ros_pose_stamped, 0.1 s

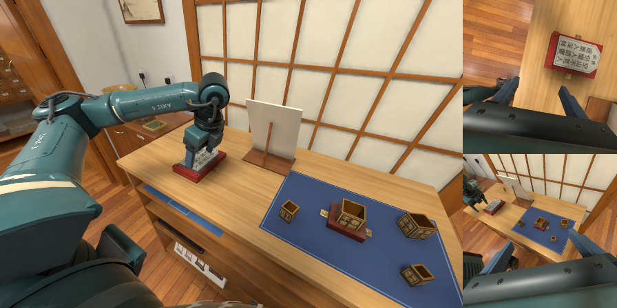R 287 -255 398, 64 44 -63, 61 -79 7, 110. L 396 340 160, 0 32 -95, 100 1 0, 80. Base. Head 32 36. Camera 103 46 465, 68 43 -59, 53 -85 0
right_pose: {position: {x: 0.2865, y: -0.2550, z: 0.3982}, orientation: {x: -0.849, y: -0.304, z: -0.417, w: 0.110}}
right_gripper: {position: 0.1100}
left_pose: {position: {x: 0.3964, y: 0.3398, z: 0.1602}, orientation: {x: -0.695, y: -0.701, z: -0.114, w: 0.115}}
left_gripper: {position: 0.0796}
base: {forward: 0.0000, left: 0.0000, turn_left: 0.000}
head: {pan: 0.560, tilt: 0.635}

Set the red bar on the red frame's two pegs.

finished: true
